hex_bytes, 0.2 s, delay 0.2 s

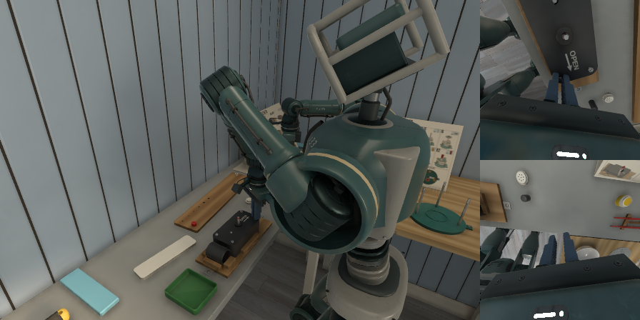R 192 466 1001, 0 100 0, 22 0 98, 15. L 59 566 766, -1 100 0, -43 0 90, 8. Base. Camera 1494, 0 43 90, 100 -1 0

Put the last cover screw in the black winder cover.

800800800800800800DD880080080080B804D62FFF800800800
